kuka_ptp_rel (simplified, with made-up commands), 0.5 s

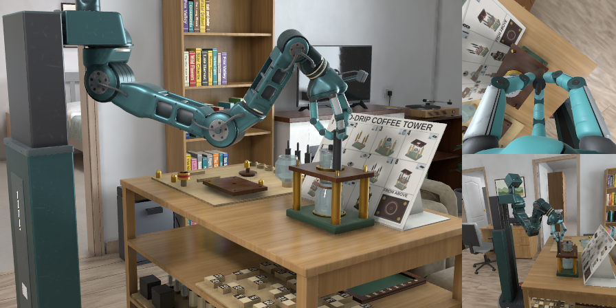R joints 53 65 82 35 -103 142, 488 -437 1076, 19 -19 -96, -98 -6 -18, 17, tips 0 -16 151, 15 9 152, -15 9 152. Torso joints 563. Base. Camera -503 -1444 1273, 55 82 -18, 83 -56 -1

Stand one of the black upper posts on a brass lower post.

PTP_REL {A1 0.02, A2 -1.97, A3 0.77, A4 -0.14, A5 0.99, A6 -0.73}
GRIP(2.1)
